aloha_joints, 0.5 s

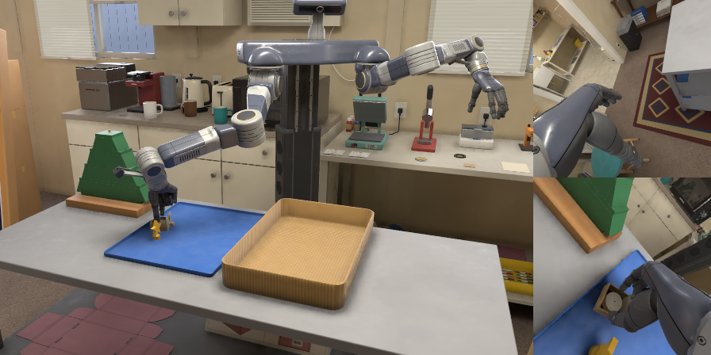R joints 33 71 94 49 -111 -93 121, 228 -612 47, 0 0 -100, -93 36 0, 25, tips 15 19 124, 15 74 126, 6 44 67, -10 41 60, -21 40 54. L joints 4 109 79 101 -75 -105 -101, 366 472 336, 0 0 -100, -100 0 0, 96, tips 15 12 123, 21 -106 124, 4 -106 125, -13 -107 122, -28 -104 102. Torso joints 621. Base. Camera 1631 -737 629, -90 31 -32, 32 95 0
[0.062, 1.904, 1.385, 1.768, -1.302, -1.841, -1.758, 1.00, 0.015, 0.012, 0.123, 0.021, -0.106, 0.124, 0.004, -0.106, 0.125, -0.013, -0.107, 0.122, -0.028, -0.104, 0.102, 0.570, 1.245, 1.642, 0.856, -1.932, -1.627, 2.104, 0.26, 0.015, 0.019, 0.124, 0.015, 0.074, 0.126, 0.006, 0.044, 0.067, -0.010, 0.041, 0.060, -0.021, 0.040, 0.054, 0.621, 0.000, 0.000, 0.000]

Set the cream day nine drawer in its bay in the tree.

[0.062, 1.904, 1.385, 1.768, -1.302, -1.841, -1.758, 1.00, 0.015, 0.012, 0.123, 0.021, -0.106, 0.124, 0.004, -0.106, 0.125, -0.013, -0.107, 0.122, -0.028, -0.104, 0.102, 0.570, 1.245, 1.642, 0.856, -1.932, -1.627, 2.104, 0.40, 0.015, 0.010, 0.124, 0.015, 0.084, 0.126, 0.006, 0.043, 0.074, -0.010, 0.040, 0.065, -0.022, 0.040, 0.057, 0.621, 0.000, 0.000, 0.000]
